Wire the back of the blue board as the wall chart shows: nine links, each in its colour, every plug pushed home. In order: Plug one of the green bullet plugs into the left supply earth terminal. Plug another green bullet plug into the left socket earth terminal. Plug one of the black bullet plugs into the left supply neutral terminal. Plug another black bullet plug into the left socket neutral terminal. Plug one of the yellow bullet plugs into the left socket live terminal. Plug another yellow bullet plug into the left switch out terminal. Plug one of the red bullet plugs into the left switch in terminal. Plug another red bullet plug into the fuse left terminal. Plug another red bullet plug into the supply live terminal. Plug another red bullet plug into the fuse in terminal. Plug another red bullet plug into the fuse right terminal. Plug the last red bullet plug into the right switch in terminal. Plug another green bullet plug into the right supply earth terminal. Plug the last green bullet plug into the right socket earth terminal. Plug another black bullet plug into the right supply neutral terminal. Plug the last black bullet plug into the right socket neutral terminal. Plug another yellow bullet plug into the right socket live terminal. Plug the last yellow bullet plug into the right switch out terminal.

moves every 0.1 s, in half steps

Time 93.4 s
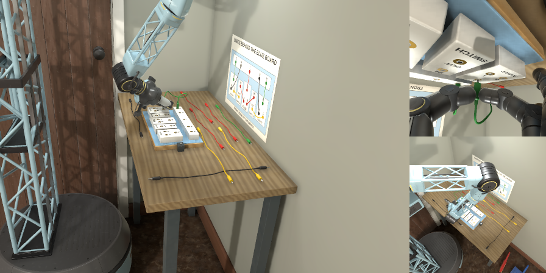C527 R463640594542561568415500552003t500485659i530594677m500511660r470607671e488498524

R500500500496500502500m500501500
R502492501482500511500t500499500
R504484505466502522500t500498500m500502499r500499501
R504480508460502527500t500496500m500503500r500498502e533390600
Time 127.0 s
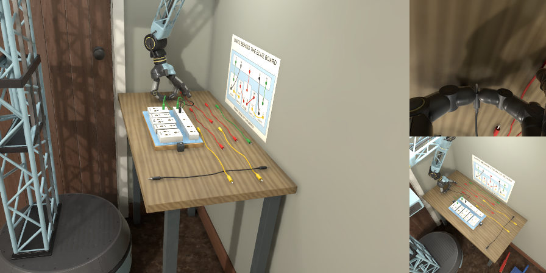C527 R463654650525596490587482545003t500485658i530598674m500511660r470598675e480482622

Rt500503498i500499500m500495497r500499500
R500500500t500499500i500501500m500501500r500501500
Ri500501500r500501500
R500498500t500498500m500501500
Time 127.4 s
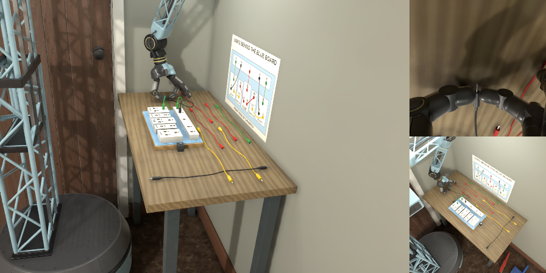C527 R463654650525596490587482545004t500484658i530598674m500512660r470598674e480482622

R500488500t500498500m500502500
R500476500502498501500t500495500i500513493m500505500r500513493
R501466498509490512500t500497500i500519489m500505500r500519489
R502466497514480521500i500519488m500504500r500519488
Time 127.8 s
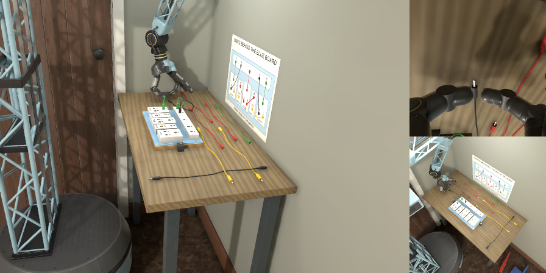C527 R463650650523597493586483547011t500481658i530609669m500515660r470608669e482477619

R506474495516472529500i500513490r500514490
R505484494515468534500i500508493r500509493
R504488495513468532500i500506495r500506495
R502490497510474527500i500504496r500503497e490464517
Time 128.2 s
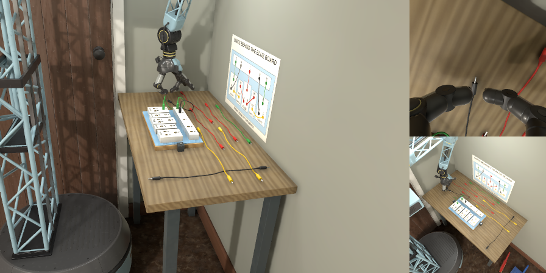C527 R464646649501600506576495565014t500480658i530622659m500517660r470623659e485467612

R501494498507484520500e481474536
R501496498506488515500r500502498
R501500498505490514500i500505496r500504496
R504498501505490514500i500505496
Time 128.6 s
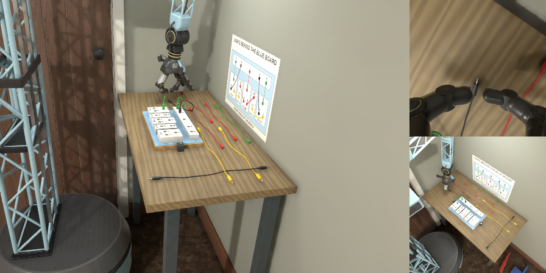C527 R464645649487599510568502573014t500480658i530621660m500517660r470622660e479462623

R505496504510492520500r500504496
R505496496516492529500e485516526
R506498489520494537500e528530463
R504500485526506532500r500503497e555538416
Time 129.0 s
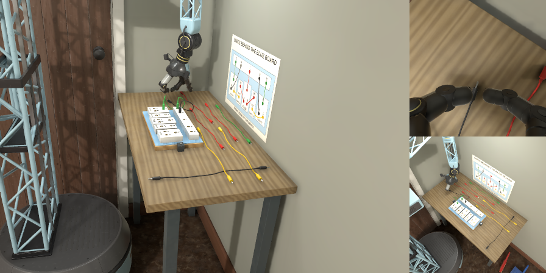C527 R464644648465592521564507577014t500480658i530625657m500517660r470622660e475464630

R502502487532522527500e563544397
R500502490538530523500r500503497e556552399
R502508491540532517500
R500522490538534506500e544570395
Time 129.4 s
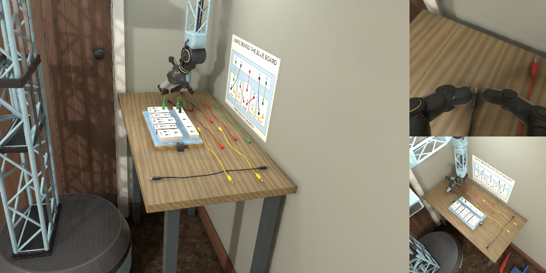C527 R464645648461577551578498562014t500480658i530625657m500517660r470621660e487474609

R500528487534532495500e529566414
R498530493522524491500r500503497e523562420
R498526496512516494500e519540424
hold
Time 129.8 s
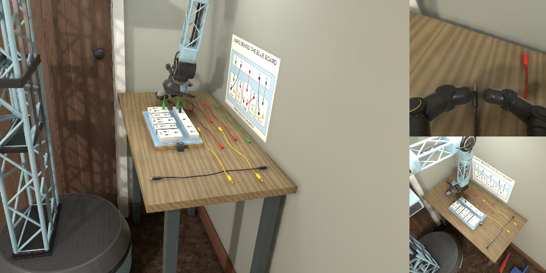C527 R464650646473570566586487549014t500480658i530625657m500517660r470620661e491485593

R498504499501504498500r500503497
hold
Rr500503497
R502496497500498500500r500503497
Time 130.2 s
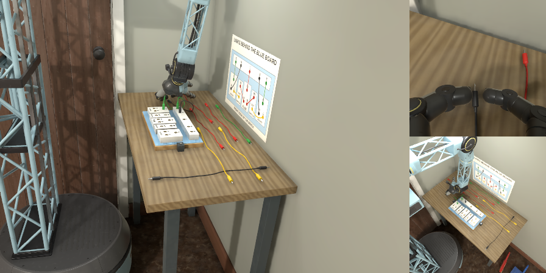C527 R464650646474570566586487548014t500480658i530625657m500517660r470618662e492486591

R502490494500492500500r500503497
R502490491502488501500r500503497
R502502491502488501500r500503497
R502512491499490502500
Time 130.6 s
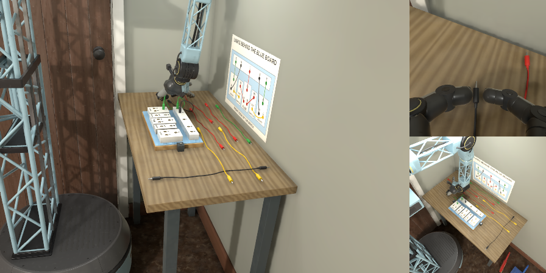C527 R465649645469570565583486554014t500480658i530625657m500517660r470616664e492485593

Rr500505496
Rr500506495
hold
Rr500505496
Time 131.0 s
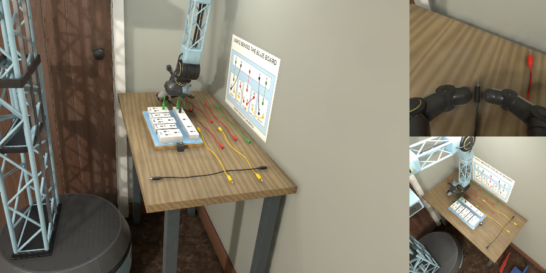C527 R464650644467570564582487556014t500480658i530625657m500517660r470619662e491486594

R502502501r500505496
R502506501r500505496
R503510500r500503497
R504510498
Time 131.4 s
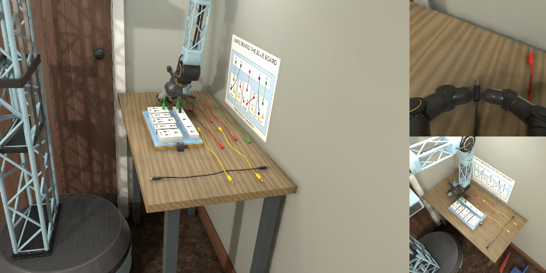C527 R465652644467570564582487556014t500480658i530625657m500517660r470623658e491487594

R503510500r500502498
R500510500
R500510500
R500510500501500498500
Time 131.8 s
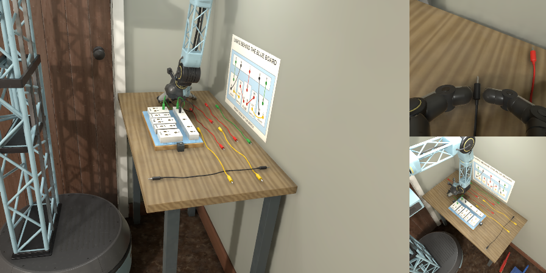C527 R465654644467570564582487556014t500480658i530625657m500517660r470625657e491489594

R500510500
R500510500
R500498500
R503498500
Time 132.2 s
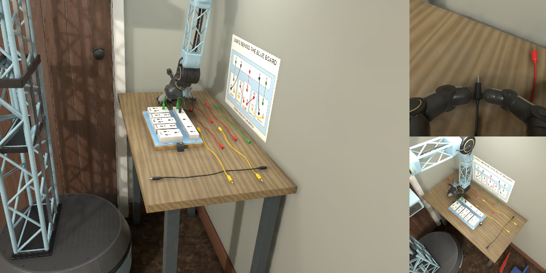C527 R465654645468570564582487556013t500481658i530625657m500517660r470625657e491490594

hold
hold
hold
hold
Rt500502500m500497500
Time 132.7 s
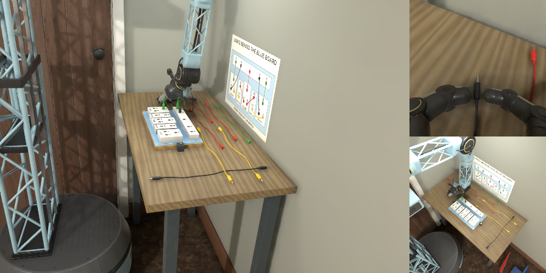C527 R465655644468570564582487556014t500481658i530625657m500517660r470625657e491490593

Rt500505500m500495500
Rm500495500
Rt500504500m500495500
Rt500504500m500495500
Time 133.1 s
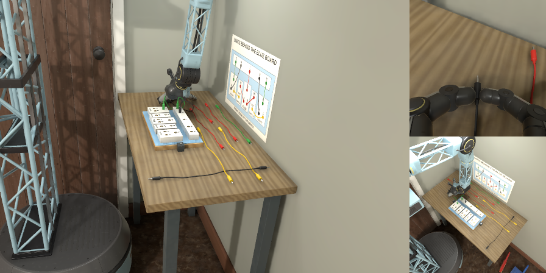C527 R465655644468570564582486556004t500485658i530625657m500512660r470625657e491490593

Rt500504500m500495500
Rt500503498i500499501m500493496r500498502
R500502500t500508494i500496504m500485489r500493506
Rt500513490i500492507m500477483
